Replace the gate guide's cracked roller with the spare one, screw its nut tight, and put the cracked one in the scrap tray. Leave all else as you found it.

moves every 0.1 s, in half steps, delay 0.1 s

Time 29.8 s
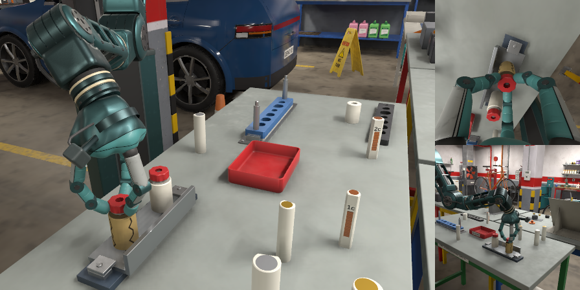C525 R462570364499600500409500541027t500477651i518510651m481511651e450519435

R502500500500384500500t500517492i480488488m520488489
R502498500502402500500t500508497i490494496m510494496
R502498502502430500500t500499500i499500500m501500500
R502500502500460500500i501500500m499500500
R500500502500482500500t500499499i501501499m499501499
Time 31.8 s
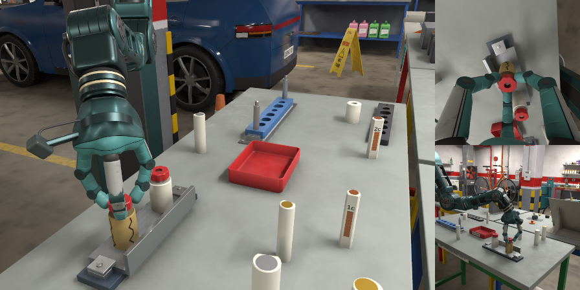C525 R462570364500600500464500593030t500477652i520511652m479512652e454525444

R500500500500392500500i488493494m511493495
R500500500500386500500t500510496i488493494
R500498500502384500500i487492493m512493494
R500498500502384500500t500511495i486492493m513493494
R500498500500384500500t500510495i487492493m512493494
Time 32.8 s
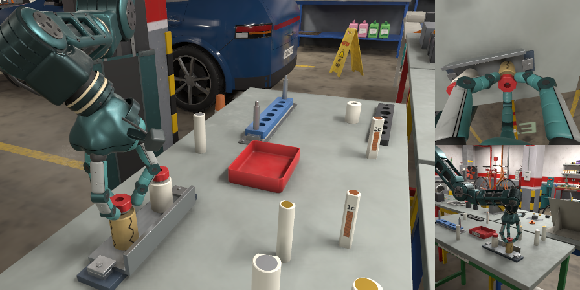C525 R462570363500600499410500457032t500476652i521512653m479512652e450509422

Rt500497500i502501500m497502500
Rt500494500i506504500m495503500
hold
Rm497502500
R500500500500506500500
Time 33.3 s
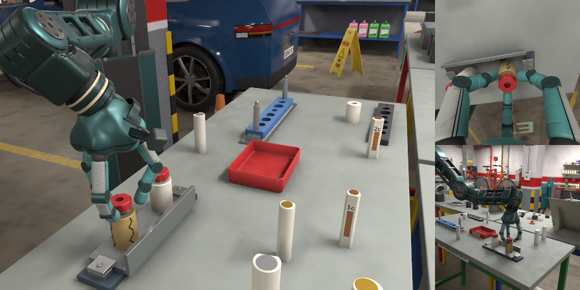C525 R462570363500600499410500457044t500469652i526515652m474515652e450509422

R500500500500536500500t500499500
R500500500500570500500
R500500502500594500500
R500500502500604500500
R500500502500606500500
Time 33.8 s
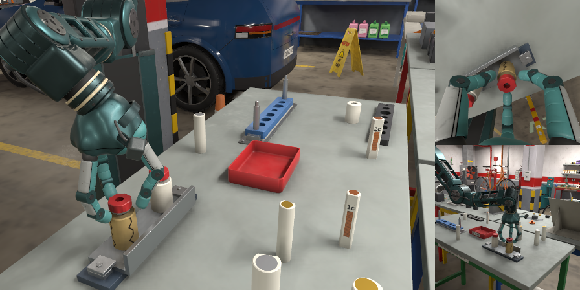C525 R462570363500600500400500508046t500468652i527516652m473516652e450518432

R500500502500608500500t500502500i498499500m502499500
R502500502500608500500t500508500i496498500m504498500
R502500502498604500500t500507500
R502500500498582500500i496498500m504498500
R502500500498554498500t500503500i496498500m504498500
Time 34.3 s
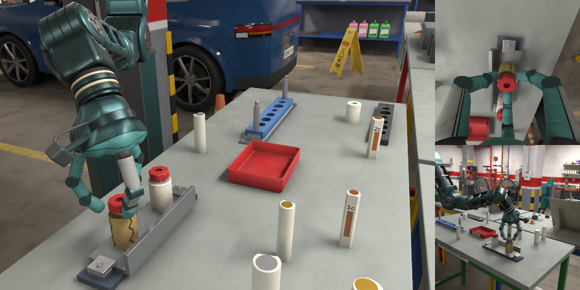C525 R462570364499600500449500586037t500475652i524514652m476514652e454525444

R500500500500528500500i496498500
R500500502500504500500t500503499i496498499m503498499
R500500500500464500500t500510496i488493494m512493494
R498502500500428500500t500513494i485491492m516491492
R498500500500404500500t500514494i484491491m516491492
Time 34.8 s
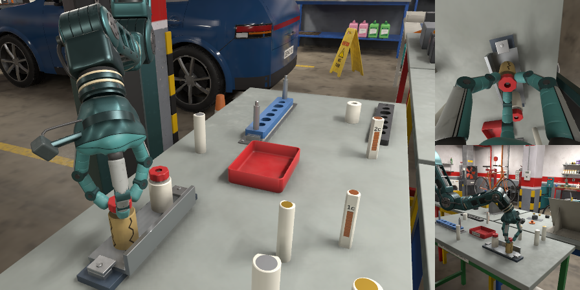C525 R462570364500600500449500586029t500478652i519511651m480512651e453524443

R498500500500394500500i484491492m516490492
R500500500500392500500t500516493i482489490m518489490
R500498500502392500500t500517492i480488489m520488489
R500498500502390500500t500518491i479488488m521488488
R500498500502394500500t500514494i484490492m516491492
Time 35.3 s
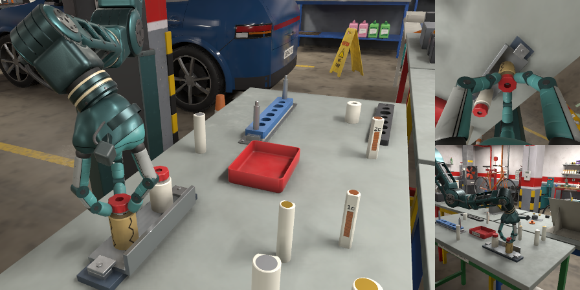C525 R462570364500600500400500509027t500478651i519511651m481511651e450515429

R500498500500418500500t500505499i494497498m506497498
R500498500500446500500t500499500i501500500m499500500
R500498500500472500500t500499500i501501500m499501500
R500500500500496500500t500498500i501501500m499501500
R500500500500536500500t500498500i501501500m498501500
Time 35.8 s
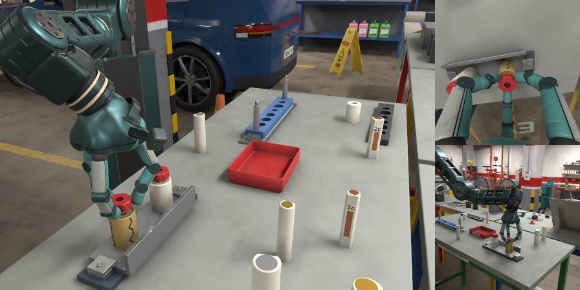C525 R462569364500600500410500456032t500476652i521512652m479512652e450509422

R500500500500572500500t500494500i505503500m495503500
R500500502500594500500t500494500m495503500
R500500502500604500500i505503500
R500500502500608500500t500498500
R500500500500608500500t500502501i498499501m501499501
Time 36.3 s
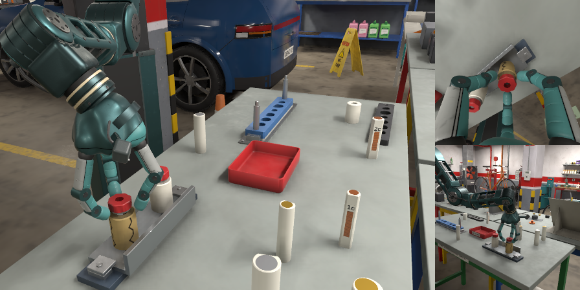C525 R462570364500600500404500527045t500469652i526515652m473515652e450520435

R502500500498608500500t500504501m506497501
R502500502498604500500t500505500i497498500m503498500
R502500502498582500500t500506500i495497500m505497500
R500500500500554500500t500505500m504498500
R500500500500528500500t500501500i499500500m501500500
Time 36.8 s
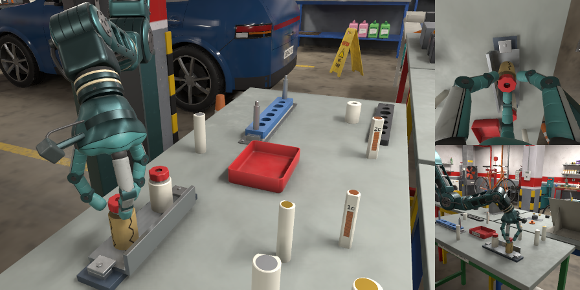C525 R462569364500600500458500591034t500475653i522513653m478513653e454525444

R500502500500504500500t500506497i494496497m507496497
R500502500500466500500t500510496i489494495m512493495
R498500500500428500500m512493495
R498500500500404500500t500510496i489494495m512493494
R500500500500394500500m512493494
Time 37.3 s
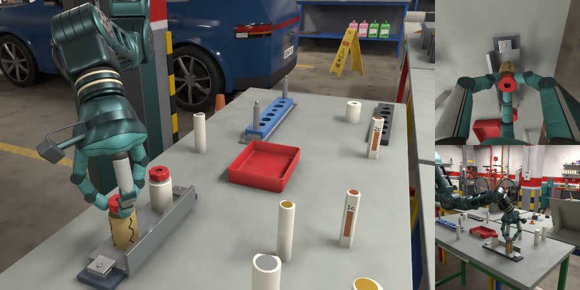C525 R462570364500600500436500577029t500477652i519511651m480512652e452523441

R500500500502392500500t500511495i488493494m513492493
R498498500502390500500t500512495i487492494m514492493
R498498500500390500500t500513495i486492493m515491493
R500498500500396500500t500510496i489494495m512493495
R500498500502418500500t500503499i496498499m504498499
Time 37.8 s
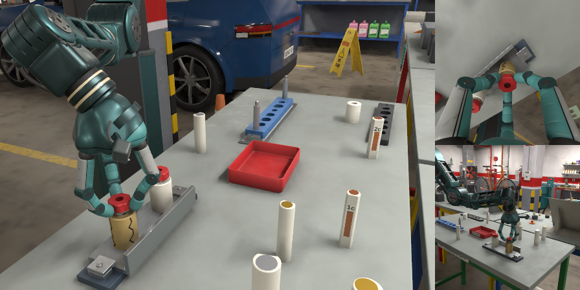C525 R462570364500600499401500489028t500478652i519511651m480511652e450513427

R500498500502446500500t500499500i501500500m499500500
R500498500500472500500t500499500i501501500
R500500500500496500500t500498500i502501500m499501500
R500500500500534500500t500498500i502501500m498501500
R500500500500572500500t500494500i505503500m495503500
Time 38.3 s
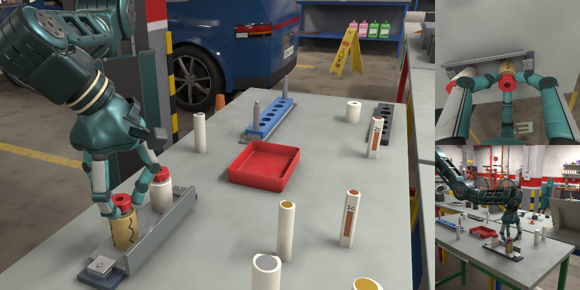C525 R462569363500600500408500460033t500475652i521512652m478513652e450510423

R500500502500596500500t500494500i505503500m495503500
R500500502500606500500
R500500502500608500500
R500500502500608500500t500503500i498499501m503499500
R502500502498608500500t500505500i497498501m504498500
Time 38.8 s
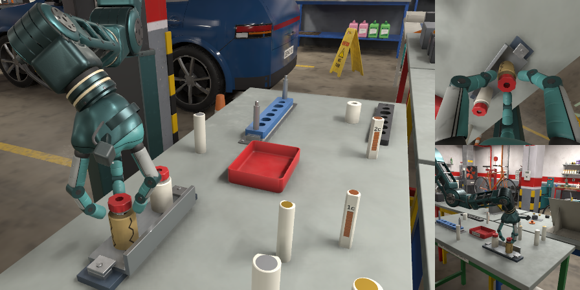C525 R462569364500600500411499546045t500469652i526515652m473515652e451521438

R502500500498602500500t500505500i496498500m504498500
R502500500498580498500t500505500i495497500m504498500
R500500500500554498500t500504500i495497500m504498500
R500500500500528500500t500508497i490494496m510494496
R500500500500504502500t500515493i481489490m520489490
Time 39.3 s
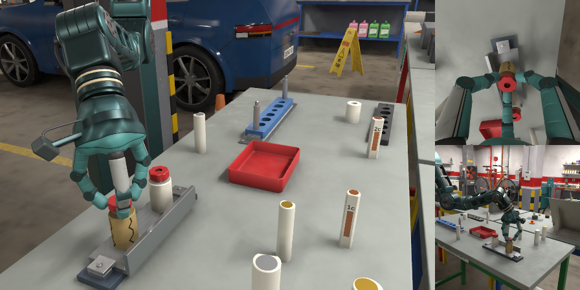C525 R462569363500600500463500593031t500476653i520512653m478512653e454525445

R500500500500464502500t500511495i487493493m514492493
R500500500500428500500t500509496i489493494m512493494
R498500500500406500500
R500500500500396500500t500510496i488493494m513492494
R500500500502390500500t500511496i487493494
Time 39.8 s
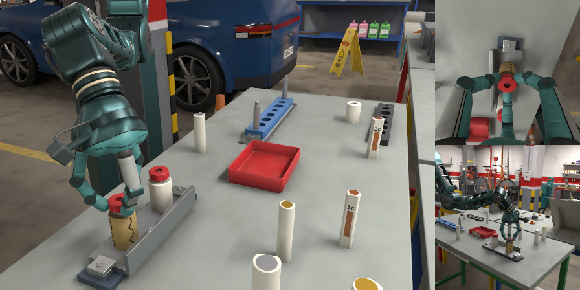C525 R462570364499600500422500563028t500477652i519511652m480512652e451522439

R500500500502390500500t500513495i485491492m516491492
R500500500500392500500t500514494i483490491m518489491
R500498500500396500500t500511495i486492493m514492493
R500498500502418500500t500504499i495497498m505497498
R500498500502446500500t500499500i501500500m499500500
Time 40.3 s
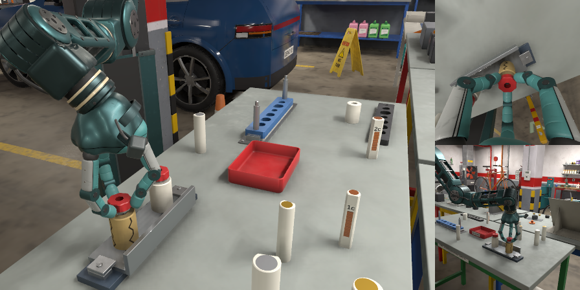C525 R462569363500600499404499473028t500478652i519511652m480511652e450511424

R500500500500474500500t500498500i501501500m499501500
Rt500498500i501501500m499501500
Rt500498500i502501500m498501500
R500500500500500500500t500495500i506503500m495503500
R500500500t500494500i506504500
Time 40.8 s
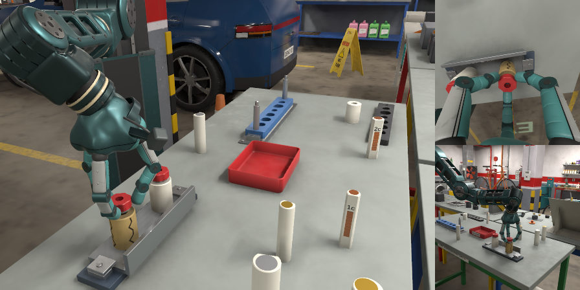C525 R462569364500600500410500457035t500474652i522513652m477513652e450509422

Rm496502500
R500500500500506500500
R500500500500536500500
R500500500500570500500
R498500502500594500500
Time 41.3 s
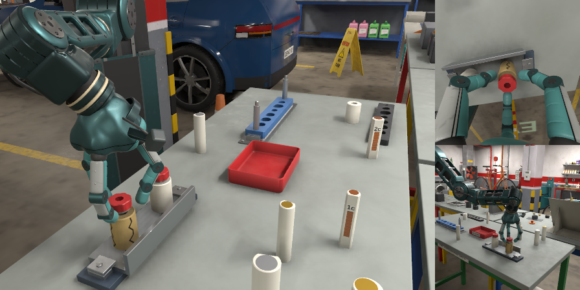C525 R462570363500600500404500472046t500469652i527516652m473516652e450513426

R500500502500602500500
R500500502500606500500
R502500502498606500500t500502500i498499500m502499500
R502500502498606500500t500504500i493496500m504498500
R502500502500602500500i496498500
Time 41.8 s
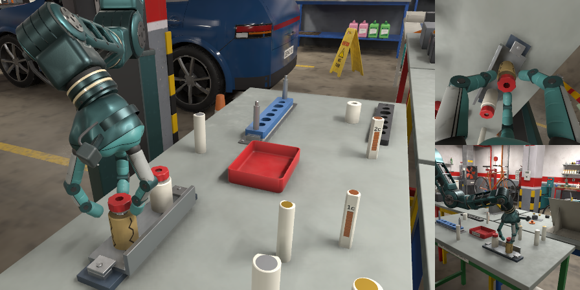C525 R462569364499600500421499561044t500470652i527515652m474515652e452523441

R502500500500580498500t500504500i496498500m504498500
R500500500498552500500t500504500i496498500m504498500
R500500500498528500500t500504500m504498500
R500500500500504500500i496498499m504498499
R500500500502466500500t500510496i487493494m514492494
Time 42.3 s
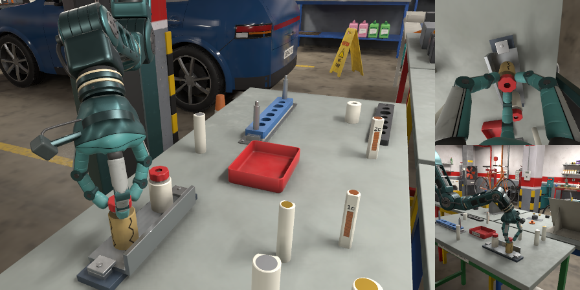C525 R462569364500600499463501593032t500476652i520512652m478512652e454525445

R500500500502428500500t500515493i481489489m519489489
R500500500500406500500t500512494i484491491m516491491
R500500500500396500500
R500498500500394500500t500514494i482490490m517490491
R500498500500392500500t500517492i478487487m521488488
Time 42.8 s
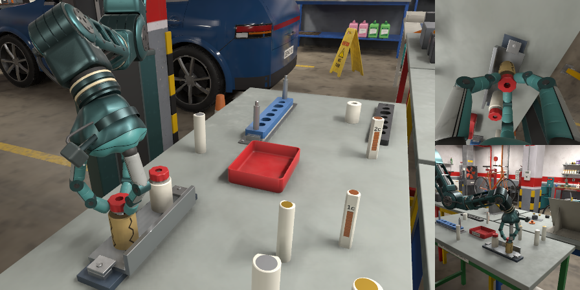C525 R462570364499600500411499545028t500477651i519511651m481511651e450520435

R500498500500392500500t500519491i476486485m524486486
R500498500500398498500t500515493i481489489m518489490
R500498500500420498500t500505498i494496497m506496497
R502498500500446500500t500499500i501500500m499500500
R502498502500472502500t500499500i501501500m499501500
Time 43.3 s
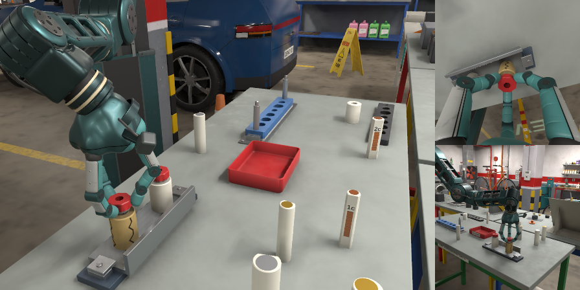C525 R462569363501600499407500463029t500477651i519511651m480511651e450510423

R500498500500496500500t500498500i501501500m499501500
R500500500500534500500t500498500i501501500m499501500
R500500500500572500500t500495500i505503500m496503500
R500500502500594500500t500494500i506503500m495503500
R500500502500602500500t500496501
